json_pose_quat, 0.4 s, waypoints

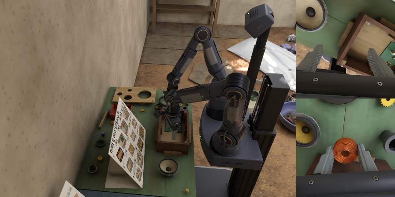R 361 -198 63, 1 0 -100, -98 -19 -1, 41. L 359 169 198, 0 -1 -100, 38 -93 1, 82. Base. Camera 386 1191 1209, 7 -79 -61, -100 -10 1
{"right": {"position": [0.361, -0.198, 0.063], "rotation": [0.001, -0.773, 0.635, -0.003], "gripper": 0.041}, "left": {"position": [0.359, 0.169, 0.198], "rotation": [0.003, 0.981, 0.192, -0.001], "gripper": 0.082}, "base": [0.000, 0.000, 0.000]}

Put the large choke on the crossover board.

{"right": {"position": [0.361, -0.146, 0.127], "rotation": [-0.001, -0.874, 0.487, -0.001], "gripper": 0.032}, "left": {"position": [0.358, 0.169, 0.198]}}
